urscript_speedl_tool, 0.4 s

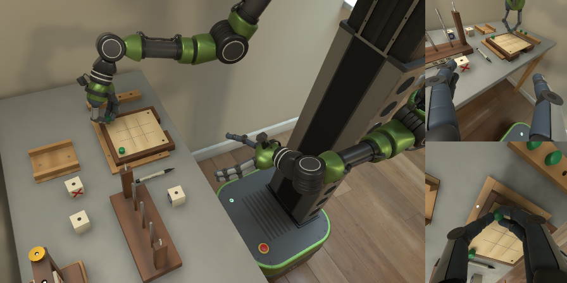R -245 762 725, 2 100 6, 45 -6 89, 5, tips 0 -11 144, 12 13 146, -12 10 145. L 120 710 569, -91 38 19, 21 0 98, 126, tips 0 75 145, 12 -74 147, -12 -74 147. Base. Camera 1619, 9 75 65, 99 -11 0

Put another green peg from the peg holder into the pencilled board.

speedl(in_tool([0.000, 0.000, 0.021, 0.00, 0.00, 0.00]), a=5) # right
rq_move(255) # right
set_thumb([0.000, 0.000, 0.000]) # right
set_index([0.000, 0.000, 0.000]) # right
set_middle([0.000, 0.000, 0.000]) # right
speedl(in_tool([0.000, 0.000, 0.000, 0.00, 0.00, 0.00]), a=5) # left
rq_move(0) # left
set_thumb([0.000, 0.000, 0.000]) # left
set_index([0.000, 0.000, 0.000]) # left
set_middle([0.000, 0.000, 0.000]) # left
set_base([0.000, 0.000, 0.000])
